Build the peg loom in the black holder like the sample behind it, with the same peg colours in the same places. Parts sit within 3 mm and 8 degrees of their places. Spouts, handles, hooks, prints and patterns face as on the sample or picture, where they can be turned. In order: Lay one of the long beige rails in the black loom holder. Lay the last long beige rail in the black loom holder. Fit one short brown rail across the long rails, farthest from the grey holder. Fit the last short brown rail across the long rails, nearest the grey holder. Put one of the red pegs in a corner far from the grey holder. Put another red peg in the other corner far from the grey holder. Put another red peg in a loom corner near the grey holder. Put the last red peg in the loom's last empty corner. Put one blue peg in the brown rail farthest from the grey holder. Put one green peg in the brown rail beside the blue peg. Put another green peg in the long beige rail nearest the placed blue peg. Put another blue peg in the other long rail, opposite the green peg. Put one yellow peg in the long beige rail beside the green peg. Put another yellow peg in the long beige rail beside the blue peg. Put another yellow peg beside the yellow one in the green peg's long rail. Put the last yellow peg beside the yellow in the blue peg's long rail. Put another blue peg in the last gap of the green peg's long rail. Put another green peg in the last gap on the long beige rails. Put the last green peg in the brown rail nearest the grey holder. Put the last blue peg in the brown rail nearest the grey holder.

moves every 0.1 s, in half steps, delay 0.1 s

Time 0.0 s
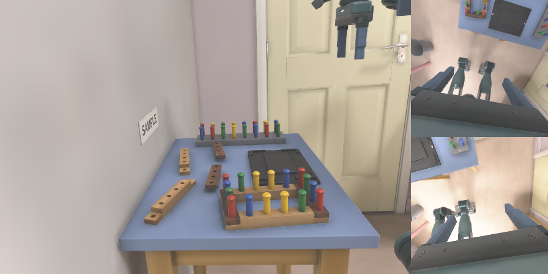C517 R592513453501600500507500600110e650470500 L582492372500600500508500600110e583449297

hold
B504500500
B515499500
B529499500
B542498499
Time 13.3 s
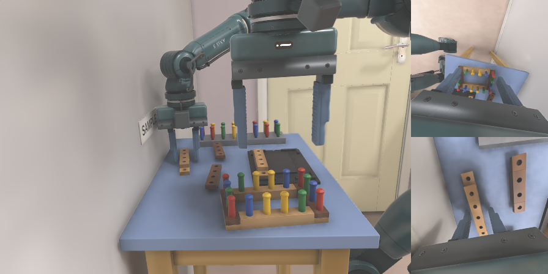C517 R482563415500600500600500507039e540481456 L519530338500600499400500508080e544467268

R500500500500500500461
hold
hold
hold
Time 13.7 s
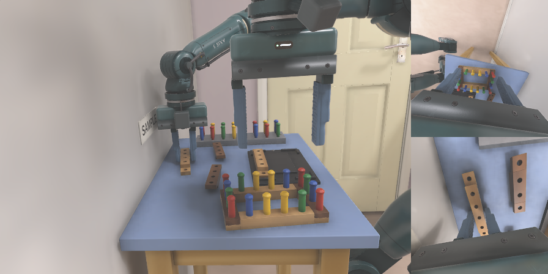C517 R482563415500600500600500507022e540481456 L519530338500600499400500508080e544467268

hold
hold
R502498500
R502486500
R504472498
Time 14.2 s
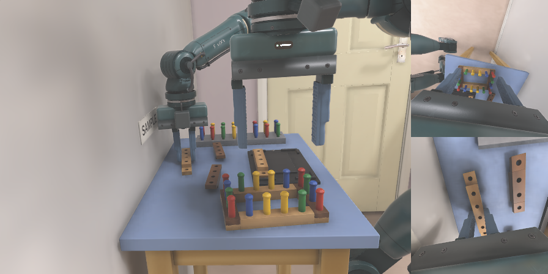C517 R483563415500600500600500507021e540481456 L519530338500600499400500508080e544467268

R521462493500502500500
R539458489
R561472484500504500500
R580490478500506500500
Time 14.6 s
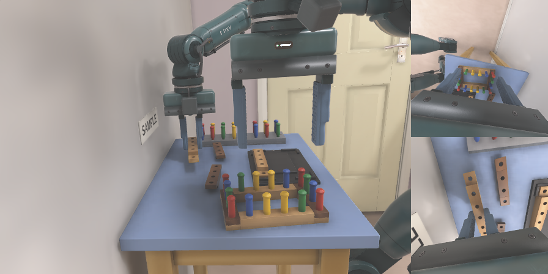C517 R489555413500600500600500505021e541476460 L519530338500600499400500508080e544467268

R590498474500506498500
R592500472500506498500
R594500475500506498500
R594500475500506500500e511480515
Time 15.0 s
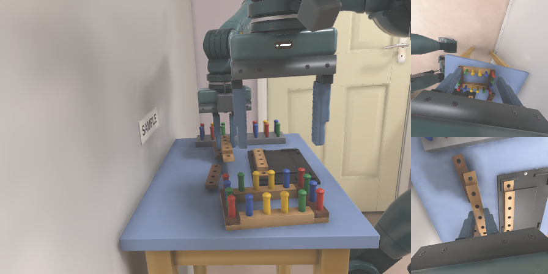C517 R509554408500600500600500501021e545471467 L519530338500600499400500508080e544467268

R594500475500506500500e506482504
R594500473500506498500e502490500
R592502474500506498500e500496500
R586502476498506498500e497496490
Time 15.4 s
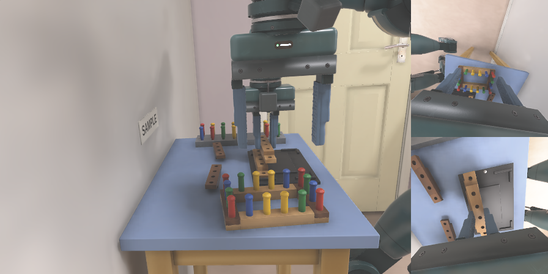C517 R532554402500600501600500495021e547468469 L519530338500600499400500508080e544467268

R568512479
R547522485500502500500
R527522494
R510516497
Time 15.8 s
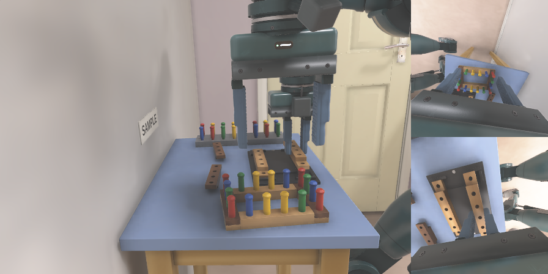C517 R543558399500600500600500493021e545469467 L519530338500600499400500508080e544467268

R502510498
hold
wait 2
R500498502500502500500
hold
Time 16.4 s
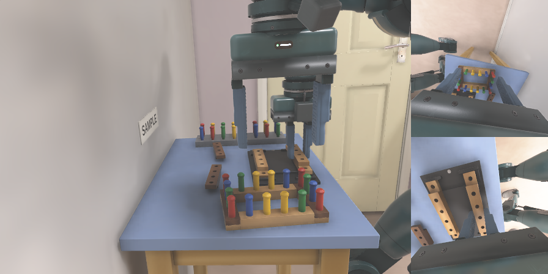C517 R544559399500600500600500493021e545470466 L519530338500600499400500508080e544467268

R498506502
R498512500500500498500
R500512502
R498510504
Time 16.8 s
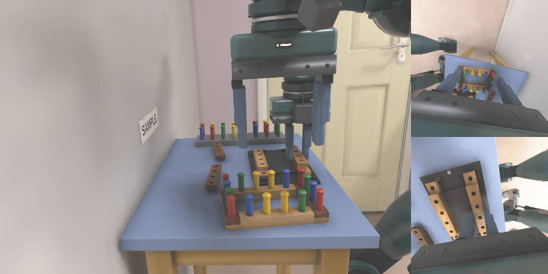C517 R544560399501600500600499492021e545471466 L519530338500600499400500508080e544467268

hold
R496504502
hold
hold
R496504502500500502511
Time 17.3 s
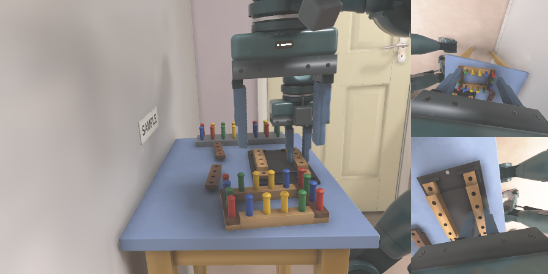C517 R544561399502600500600498493021e545472466 L519529338500600499400500508080e544467268

hold
hold
hold
R502490500
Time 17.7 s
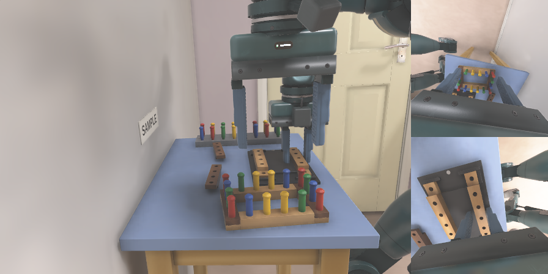C517 R543562399501600500600499492032e545472467 L519530338500600499400500508080e544467268

R502476500
R498468500
R494472500
R480484495500502500500
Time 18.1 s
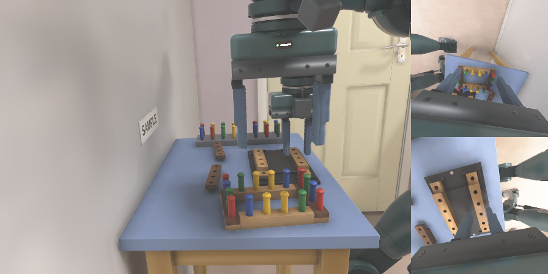C517 R543557399501600500600499492032e545470467 L519529338500600499400500508080e544467268

R457494489
R431498483500504500500
R409500478500504500500e482506467
R398500475500504500500e479506456
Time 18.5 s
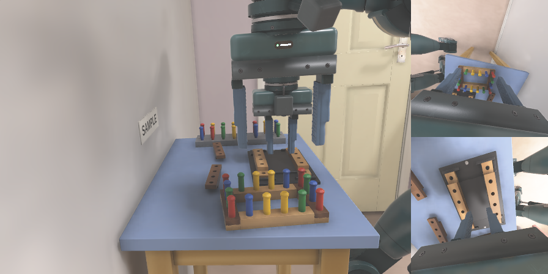C517 R531555396501600500600499490032e544469465 L519529338500600499400500508080e544467268

R396500473500504500500
R400500475500506500500
R403502477
R421506480500504502500
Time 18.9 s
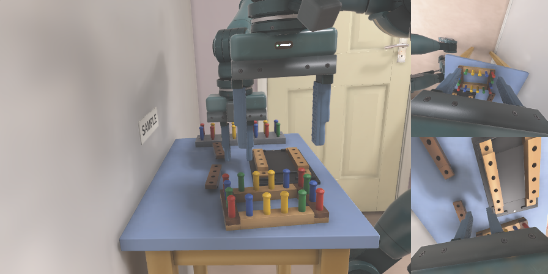C517 R509555390501600500599499487032e540472455 L519530338500600499400500508080e544467268

R447512488
R470512494
R488506497
hold
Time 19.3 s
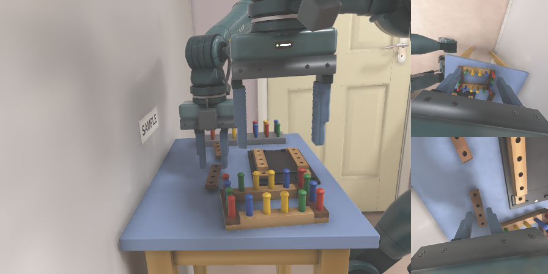C517 R498558388501600500599499485032e537476447 L519530338500600499400500508080e544467268

hold
hold
hold
R500512500
R500524500
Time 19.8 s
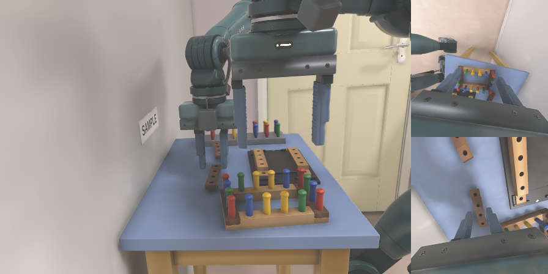C517 R498558388500600500599500485032e537476447 L519530338500600499400500508080e544467268

R500526500
R500520500
R500512500
R500506500
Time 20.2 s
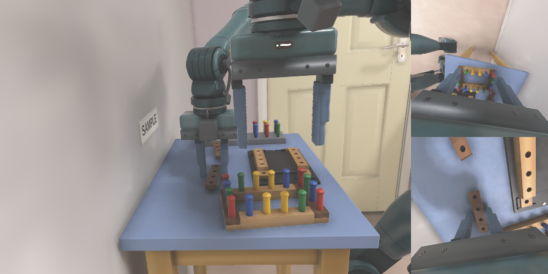C517 R499563388501600500599499485032e537479446 L519530338500600499400500508080e544467268

hold
hold
R500500500500500500468
hold
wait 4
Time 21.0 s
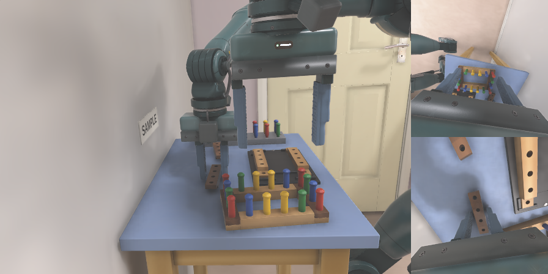C517 R498563388501600500599499485032e537480446 L519530338500600499400500508080e544467268

hold
hold
R500498500
R502484500500498500500
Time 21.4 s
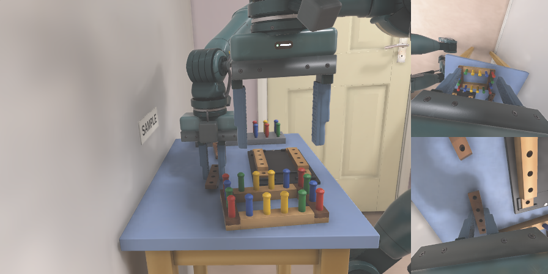C517 R498563388501600500599499485021e537480446 L519530338500600499400500508080e544467268

R504466500500494500500
R512458499500486500500
R518458497500478498500
R522474498498470498500
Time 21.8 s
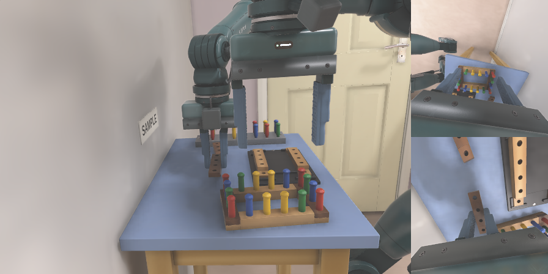C517 R500556387500600500600500493021e537476448 L519530338500600499400500508080e544467268

R524492498498464498500
R526500498498462498500
R526500496498464498500
R528500496498464498500
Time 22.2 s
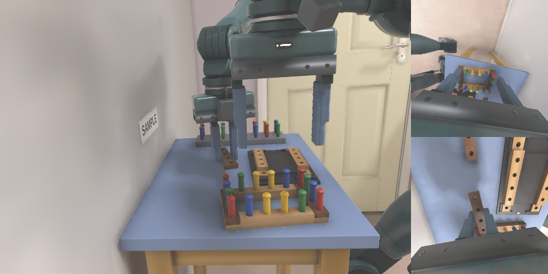C517 R506554387502600499598498520021e538474451 L519530338500600499400500508080e544467268

R528500498498464498500e502490504
R526500498498464498500e502490504
R526500498498462498500e502500506
R526502498498462500500
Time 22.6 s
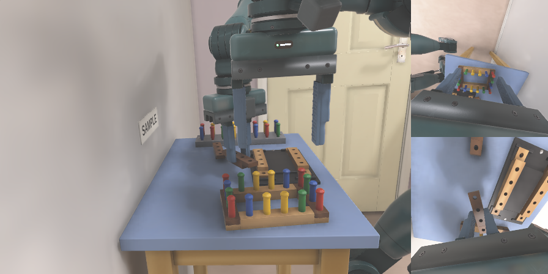C517 R512554386504600498588497547021e539473452 L519529338500600499400500508080e544467268

R526502498498464500500
R528500496498464498500
R528500498498464498500
R526500498498464498500
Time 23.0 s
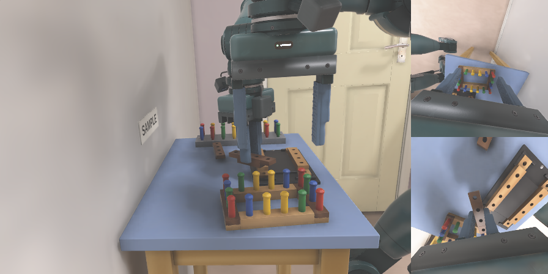C517 R518554386505600498571498570021e539474454 L519530338500600499400500508080e544467268

R526500498500464498500
R526500498500462498500
R526500498498462498500
R526500498498464498500
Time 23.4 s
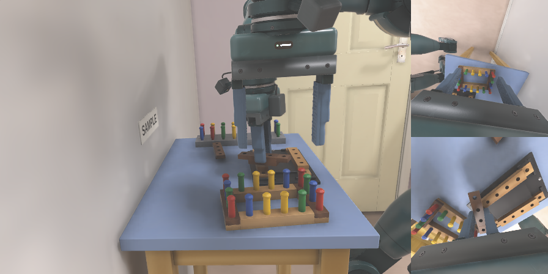C517 R524554386507600499548498587021e539474455 L519530338500600499400500508080e544467268

R528500496498464498500
R528500496498464498500
R526500498498464500500
R520500499498470500500
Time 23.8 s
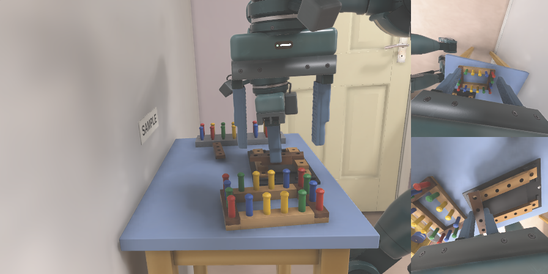C517 R530554385509600499522499597021e540474455 L519530338500600499400500508080e544467268

R516500499498478498500
R510506499500486498500
R504512500
R500516500
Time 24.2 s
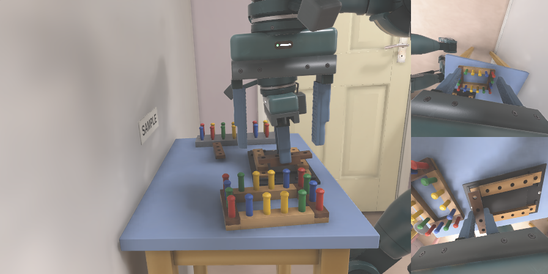C517 R533555385510600500507500600021e540475456 L519530338500600499400500508080e544467268

R500516500
R500510500
R500504500
hold
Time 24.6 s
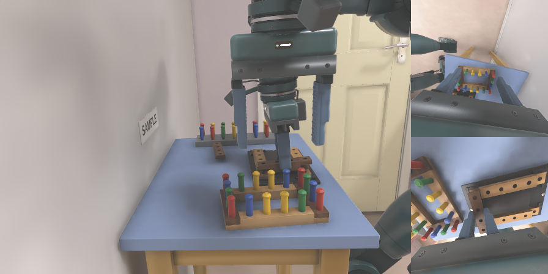C517 R533558385510600500508499600021e539477455 L519530338500600499400500508080e544467268

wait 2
R500500498
R500504498500498500500
R498510500
hold
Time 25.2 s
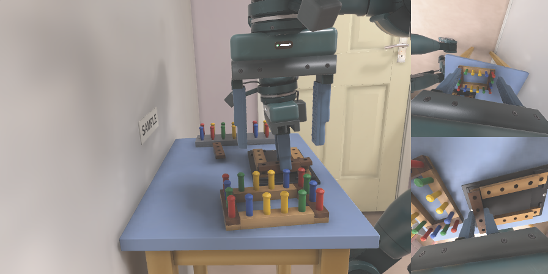C517 R533558385510600500507499600021e539477455 L519530338500600499400500508080e544467268

R496504502500500502500
R498506500500500506500e500496500
R500508500499500510500e500490500
R500512502501500510500
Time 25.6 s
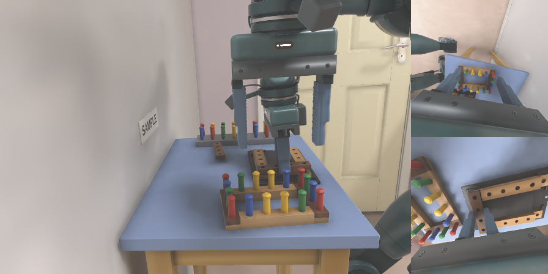C517 R533560385505600499507500600021e539477455 L519530338500600499400500508080e544467268

R502514504501500510500
hold
hold
hold
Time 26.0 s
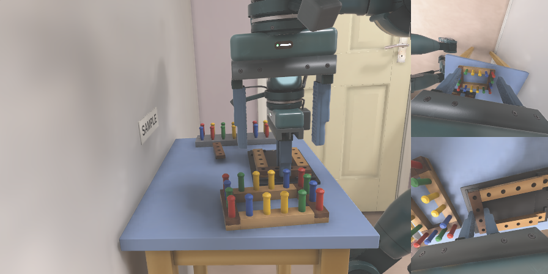C517 R533561385501600500507500600021e539476454 L519530338500600499400500508080e544467268

hold
R500504502500500500510
hold
R500502500
hold
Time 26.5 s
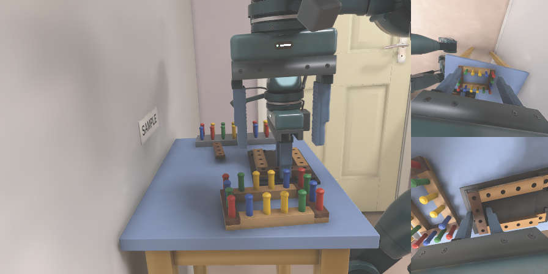C517 R533562385501600500507500600031e539477454 L519530338500600499400500508080e544467268

R500496500
R500484500
R500474500
R500476502500502500500
R498484506500506500500
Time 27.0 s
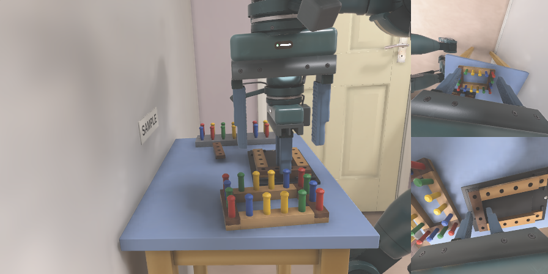C517 R533559385501600500507500600031e539475455 L519530338500600499400500508080e544467268

R491492513500514500500
R484498521500522500500
R478500531500530500500
R473500536500536500500
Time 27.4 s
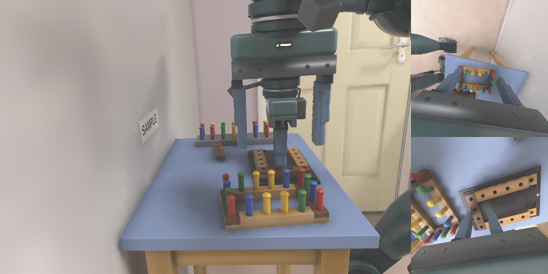C517 R531557388501600500517500599031e541474458 L519530338500600499400500508080e544467268

R471500538500538500500
R473500536500536500500
R473500536500536500500
R473500536500538500500
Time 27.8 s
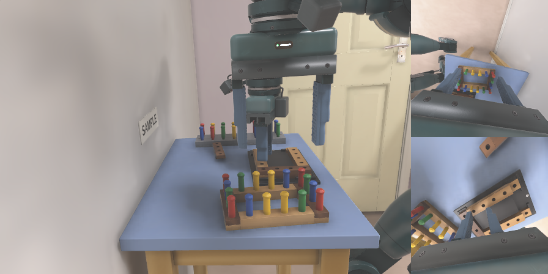C517 R525557396501600500543500590031e543474464 L519530338500600499400500508080e544467268

R473500538500538500500
R471500538500536500500e511492517
R471500536500536500500e509496515
R473500536502536500500e509500515
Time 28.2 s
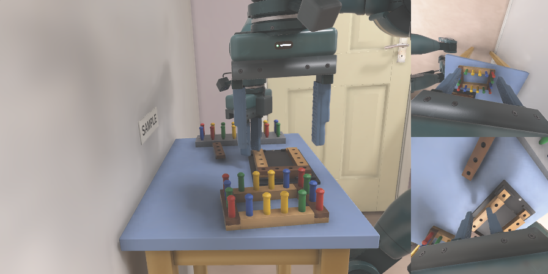C517 R519557404501600499567500574031e546474469 L519530338500600499400500508080e544467268

R473500538500536500500
R473500538500538500500
R471498538500538500500
R473500536500536500500
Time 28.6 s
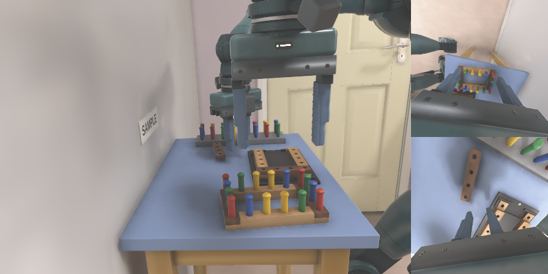C517 R512557413501600500586500552031e548474473 L519530338500600499400500508080e544467268

R473502536500536500500
R473502536500536500500
R474500534500534500500
R478500533500532500500
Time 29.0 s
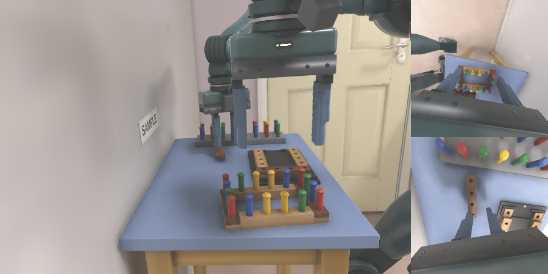C517 R506557421501600499597499526031e550475476 L519530338500600499400500508080e544467268

R484504523502524500500
R489506513502514502500
R494504506
R500502502500502500500
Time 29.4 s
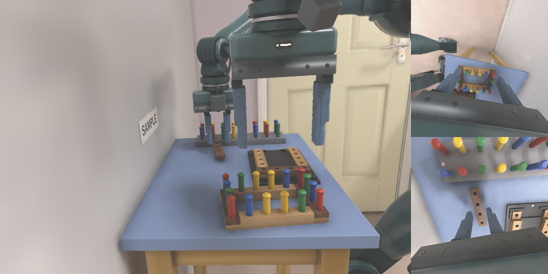C517 R502557426500600500600500508031e551475477 L519530338500600499400500508080e544467268

R500500500
hold
R500502500
R502512500
R502524500
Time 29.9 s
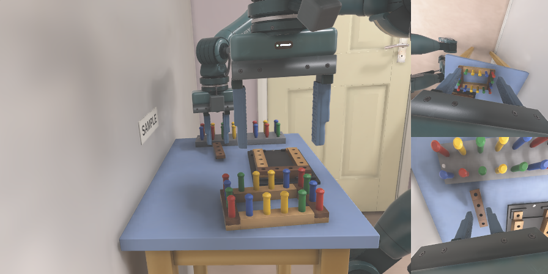C517 R502558426500600500600500507031e551476477 L519530338500600499400500508080e544467268

R500524500
R500520500
R500512500
R500506500
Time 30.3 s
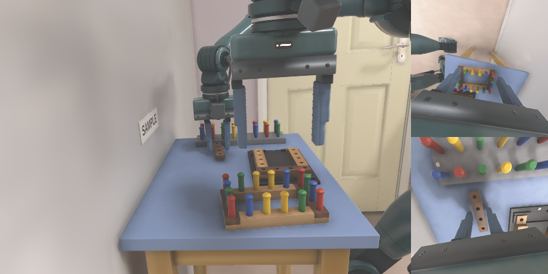C517 R502563426500600500600500507031e550478476 L519530338500600499400500508080e544467268

hold
hold
R500500500498500500469
hold
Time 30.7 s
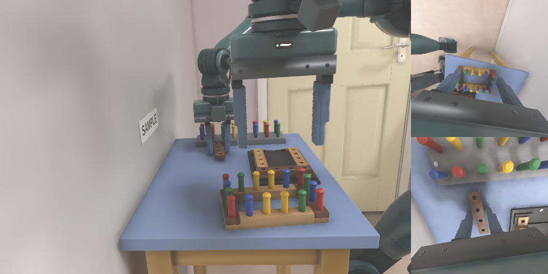C517 R502563426500600500600500507031e550478476 L519530338500600499400500508080e544467268

hold
hold
R500496500
R502484500500498498500
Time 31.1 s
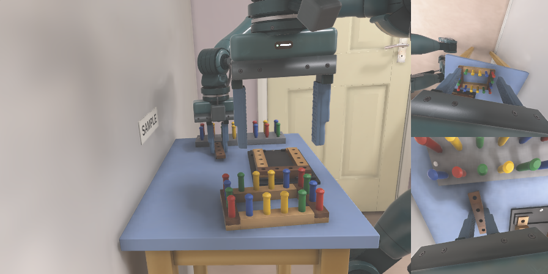C517 R502563426500600499600500507021e551479476 L519530338500600499400500508080e544467268

R504468498500494500500e502480502
R510458497500486500500e506474506
R518458495500478498500e509476509
R525474494498472498500e509482509
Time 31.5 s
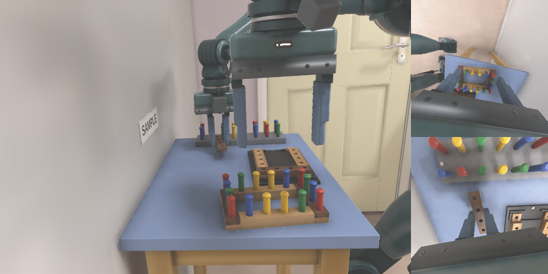C517 R504557426501600499599499512021e551475478 L519529338500600499400500508080e544467268

R527492494498466498500e509494511
R529498492498464498500
R529500492498464498500
R528500494498464498500
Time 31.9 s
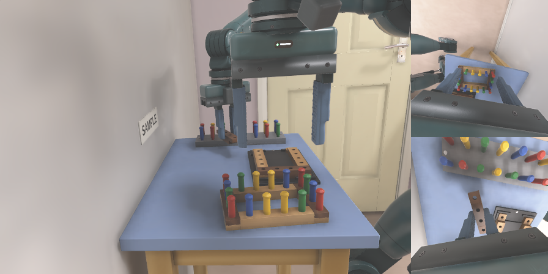C517 R509554424502600498593498536021e553473480 L519529338500600499400500508080e544467268

R528500494498466498500
R529500492498466498500
R529500492498464498500
R529502492498464498500
